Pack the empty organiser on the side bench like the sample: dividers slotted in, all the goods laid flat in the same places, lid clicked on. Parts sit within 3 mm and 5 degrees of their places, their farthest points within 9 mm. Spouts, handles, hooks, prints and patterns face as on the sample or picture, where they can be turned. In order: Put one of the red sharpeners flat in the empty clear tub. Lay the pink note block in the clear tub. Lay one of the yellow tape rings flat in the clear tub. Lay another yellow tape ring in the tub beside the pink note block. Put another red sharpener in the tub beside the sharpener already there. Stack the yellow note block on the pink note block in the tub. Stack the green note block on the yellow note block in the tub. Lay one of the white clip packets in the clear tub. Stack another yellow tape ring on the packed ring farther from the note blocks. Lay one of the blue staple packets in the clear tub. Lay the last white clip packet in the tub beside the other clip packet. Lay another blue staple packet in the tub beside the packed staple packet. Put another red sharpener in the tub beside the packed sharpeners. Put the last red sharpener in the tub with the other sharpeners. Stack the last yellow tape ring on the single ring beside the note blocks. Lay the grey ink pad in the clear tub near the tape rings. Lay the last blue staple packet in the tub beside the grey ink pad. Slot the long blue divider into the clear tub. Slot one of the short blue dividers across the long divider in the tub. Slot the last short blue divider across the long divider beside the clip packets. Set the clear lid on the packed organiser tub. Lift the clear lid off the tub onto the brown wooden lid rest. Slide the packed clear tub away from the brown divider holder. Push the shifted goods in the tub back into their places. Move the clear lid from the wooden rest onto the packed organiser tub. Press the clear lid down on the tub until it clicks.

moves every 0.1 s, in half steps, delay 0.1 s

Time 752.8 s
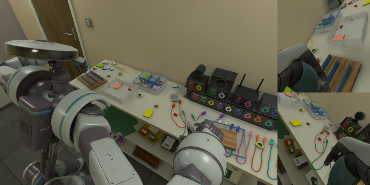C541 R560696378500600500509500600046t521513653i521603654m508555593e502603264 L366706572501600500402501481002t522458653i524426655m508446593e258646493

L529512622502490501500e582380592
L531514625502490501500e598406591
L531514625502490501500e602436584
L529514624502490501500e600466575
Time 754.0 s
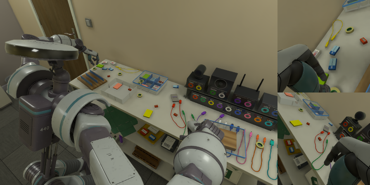C541 R560696378500600500509500600046t521513653i521603654m508555593e502602264 L378721627500600501405500469002t522458653i524426655m508446593e303622531

hold
hold
L500514500
L500530500
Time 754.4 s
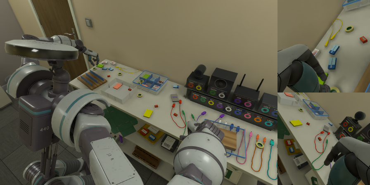C541 R560696378500600500509500600046t521513653i521603654m508555593e502603264 L378721627500600502405501469002t522458653i524426655m508446593e303623531

L500540500
L500540500
L500530500
L501518498
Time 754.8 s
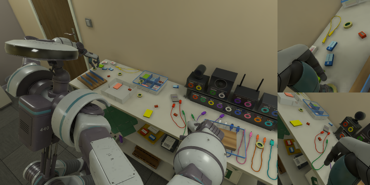C541 R560696378500600500509500600046t521513653i521603654m508555593e502603264 L378729627500600501405500469002t522458653i524426655m508446593e305626532

L501506498500500500500
hold
Lt500499500i500501500
Lt500496500i500504500
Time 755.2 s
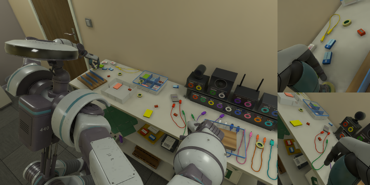C541 R560696378500600500509500600046t521513653i521603654m508555593e502603264 L378731627500600501405500469002t522458653i524426655m508446593e305628533

hold
Lt499496500i500504500
Lt499499500i500501500
Lt500498499i501503499m500500499
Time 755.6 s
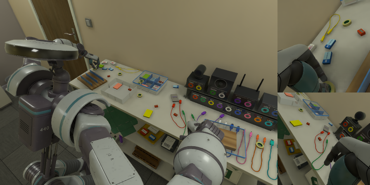C541 R560696378500600500509500600046t521513653i521603654m508555593e502603264 L378731627500600501405500469000t521455653i524429655m508446593e305628533

Lm500500496
Lt501496499i501504499
Lm500500496
Lm500500496
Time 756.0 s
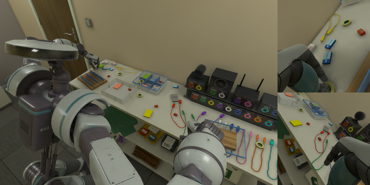C541 R560696378500600500509500600046t521513653i521603654m508555593e502603264 L378731627500600501405500469000t522455653i525430655m508446589e305628533

hold
hold
L500496500
L500490500
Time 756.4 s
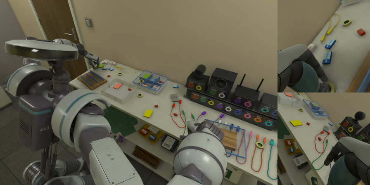C541 R560696378500600500509500600046t521513653i521603654m508555593e502603264 L378731627500600501405500469000t522455653i525430655m508446586e305628533

L500474500
L501458498
L505440491500502500500
L510434480500506500500
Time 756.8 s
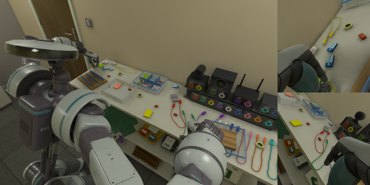C541 R560696378500600500509500600046t521513653i521603654m508555593e502603264 L378724627500600501405500469000t522455653i525430655m508446586e303625532

L519442458500510500500
L528458437499516502500e476466482
L539476414499524502500
L549490396498528499500
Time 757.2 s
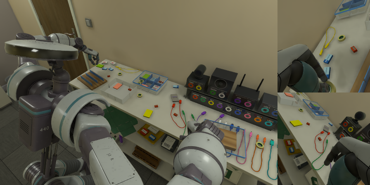C541 R560696378500600500509500600046t521513653i521603654m508555593e502603264 L383713616499600502402500478000t522455653i525430655m508446586e298618528

L552500386498530499500
L553500382498530499500
L554500380498532499500
L554500380498532499500
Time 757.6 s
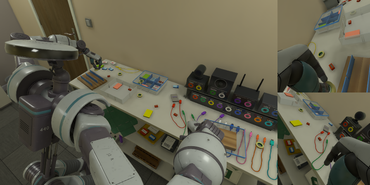C541 R560696378500600500509500600046t521513653i521603654m508555593e502603264 L394713592500600502400500500000t522455653i525430655m508446586e292616524

L555500383498532499500
L555500383498532499500
L554502380498532499500
L554502380496530499500
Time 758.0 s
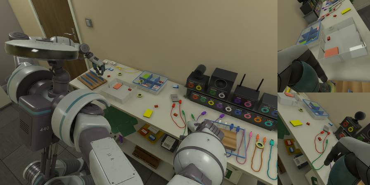C541 R560696378500600500509500600046t521513653i521603654m508555593e502603264 L406713567500600503403499523000t522455653i525430655m508446586e291615523

L553502382496530499500
L553502382498532499500
L555502383498532499500e547478523
L551504388498528499500
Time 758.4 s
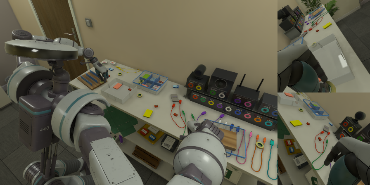C541 R560696378500600500509500600046t521513653i521603654m508555593e502602264 L417713541500600502411499545000t522455653i525430655m508446586e297612526

L542512412498520499500
L528520437498512499500
L514516469498506499500
L503506490
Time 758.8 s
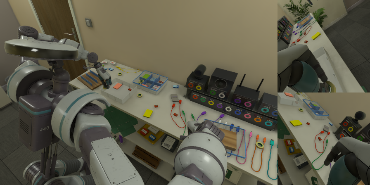C541 R560697378500600500509500600046t521513653i521603654m508555593e502602264 L425716524500600502417499556000t522455653i525430655m508446586e307608530

L500500500
hold
L500502500
L502514501
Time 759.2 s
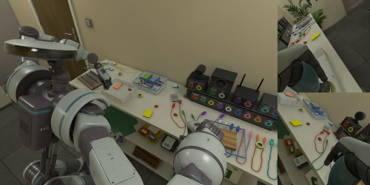C541 R560696378500600500509500600046t521513653i521603654m508555593e502602264 L425716524500600501418500557000t522455653i525430655m508446586e307609531

L502528501
L500540500
L500546500
L500546500
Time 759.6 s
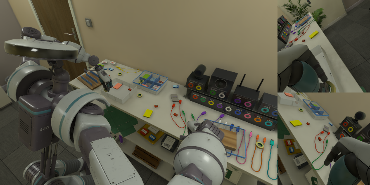C541 R560696378500600500509500600046t521513653i521603654m508555593e502602264 L426723524500600501418500557000t522455653i525430655m508446586e309611532

L500538500500498500500
L500524500
L498512499
L498504499
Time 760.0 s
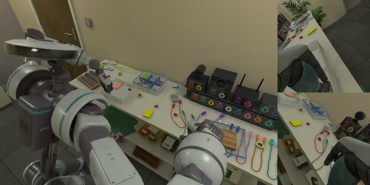C541 R560696378500600500509500600046t521513653i521603654m508555593e502602264 L426730524500600501417500556000t522455653i525430655m508446586e312614534

L500502500
hold
hold
Lt501498499i500502499
Lt500499500i500501500
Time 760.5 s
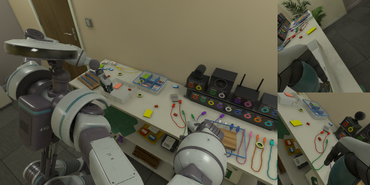C541 R560696378500600500509500600046t521513653i521603654m508555593e502602264 L425731524500600501417500556000t522455653i525430655m508446586e312615534

Lt500501500i500499500
hold
Lt500501500i500499500
Lt500501500i500499500
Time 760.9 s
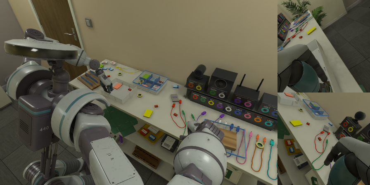C541 R560696378500600500509500600046t521513653i521603654m508555593e502602264 L425731524500600501417500556000t522456653i525429655m508446586e312614534

Lt500502500i500498500
Li500497500m500500502
Lm500500503
Lt500501500i499498500m500501504
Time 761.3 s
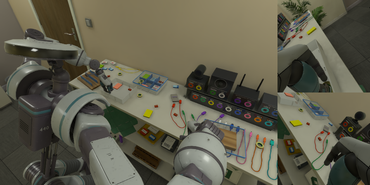C541 R560696378500600500509500600046t521513653i521603654m508555593e502602264 L425731524500600501417500556001t522458653i525427655m508446586e312614534

Lm500501504
Lm500500503
Lm500499503
hold
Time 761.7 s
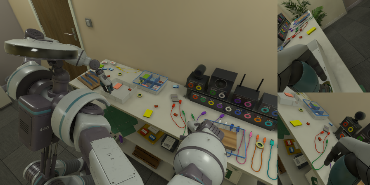C541 R560696378500600500509500600046t521513653i521603654m508555593e502602264 L425731524500600501417500556002t522458653i524425655m508447591e312614534

hold
L500490500
L500478500
L500460500
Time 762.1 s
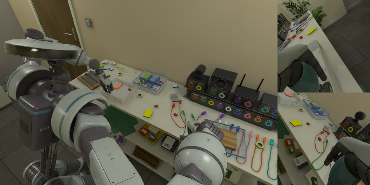C541 R560696378500600500509500600046t521513653i521603654m508555593e502602264 L426729524500600501417500556003t522458653i524425655m508446593e312614534

L498444499
L495426503e470466480
L487414502e464464474
L475406505
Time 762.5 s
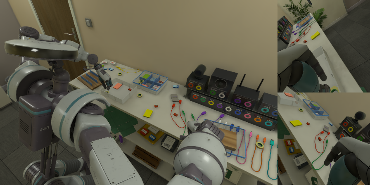C541 R560697378500600500509500600046t521513653i521603654m508555593e502602264 L425716524501600501417500556003t522458653i524425655m508446593e307609531

L466406508
L464424508
L472450508
L486476506
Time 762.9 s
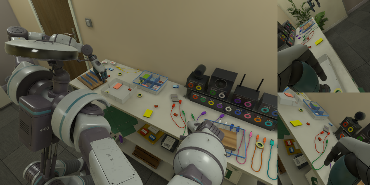C541 R560696378500600500509500600046t521513653i521603654m508555593e502603264 L418698525501600501417500556003t522458653i524425655m508446593e295606524

hold
hold
hold
hold
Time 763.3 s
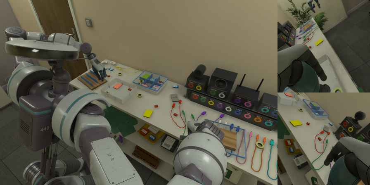C541 R560696378500600500509500600046t521513653i521603654m508555593e502603264 L417696526500600501417500556003t522458653i524425655m508446593e293606522

hold
L497500503502498501500
L496498507
L493498508500498500500
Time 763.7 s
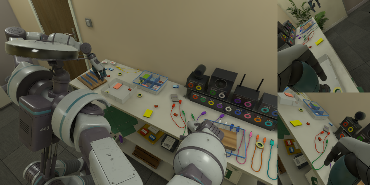C541 R560696378500600500509500600046t521513653i521603654m508555593e502603264 L416696526500600502416499555003t522458653i524425655m508446593e293606522

L492498512500498500500
L489498515502496501500e492494493
L486496517502494501500e488492490
L484494518502494501500e486498490
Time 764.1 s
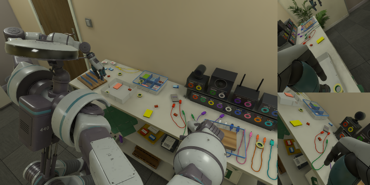C541 R560696378500600500509500600046t521513653i521603654m508555593e502603264 L414695529500600502415499553003t522458653i524425655m508446593e291606521

L481496521502494501500e485502489
L480494525504494501500e483498486
L477494526504492501500e481500486
L477492528502492501500e479502485
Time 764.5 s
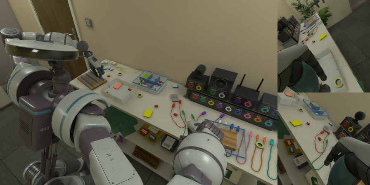C541 R560697378500600500509500600046t521513653i521603654m508555593e502603264 L410694534499600504413498549003t522458653i524425655m508446593e287606518

L474492530502492501500e478504485
L470496529502490501500e476504482
L470492530504490501500e473500479
L469492532504490501500e476508482
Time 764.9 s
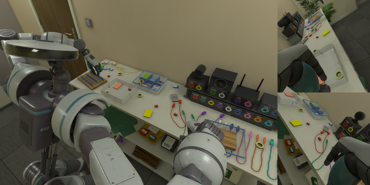C541 R560696378500600500509500600046t521513653i521603654m508555593e502603264 L404693541499600505410497543003t522458653i524425655m508446593e282607515

L469494532502490501500e474512482
L467494532502490499500e475510480
L465496533502488499500e475514480
L465496533502488499500e475514480
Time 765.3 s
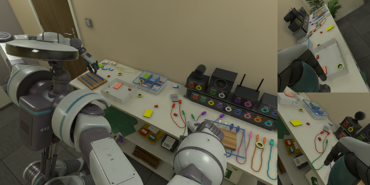C541 R560696378500600500509500600046t521513653i521603654m508555593e502603264 L397691548499600507407497535003t522458653i524425655m508446593e277609511

L465498531500488500500e476520482
L466498529500488500500e478522483
L466500529501488498500e477520480
L466502527501490498500e480524483
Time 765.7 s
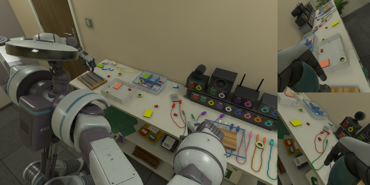C541 R560696378500600500509500600046t521513653i521603654m508555593e502603264 L389691554500600507404498527003t522458653i524425655m508446593e271614506

L469504526501490498500e478530483
L471506527499490498500e483528486
L474508523499490498500e483532486
L476510522499490498500e483536486
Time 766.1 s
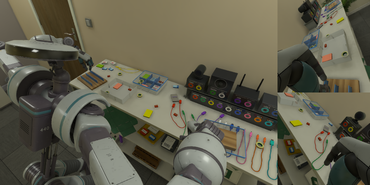C541 R560696378500600500509500600046t521513653i521603654m508555593e502603264 L382692560502600507402500519003t522458653i524425655m508446593e266620502

L481512521499490498500e488536490
L483512520497492497500e492538493
L488512519497494497500e495540496
L492514519497494497500e496540499
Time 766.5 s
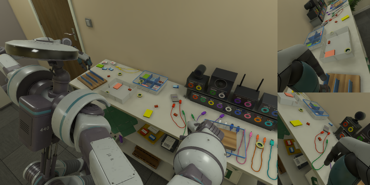C541 R560696378500600500509500600046t521513653i521603654m508555593e502603264 L378694564504600505401503513003t522458653i524425655m508446593e264628500

L495518515497494497500e500542500
Re500500500 L499516516497494497500e501540502
L504516516497496497500e506538506
L512518516497496497500e510542509
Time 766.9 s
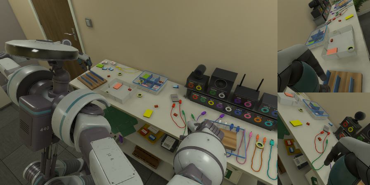C541 R560696378500600500509500600046t521513653i521603654m508555593e502603264 L378697568506600502401506508003t522458653i524425655m508446593e263637500

L516518515497496497500e515544513
L517516514497498497500e517542514
L522516511496500499500e517538514
L526516510496500499500e520536517
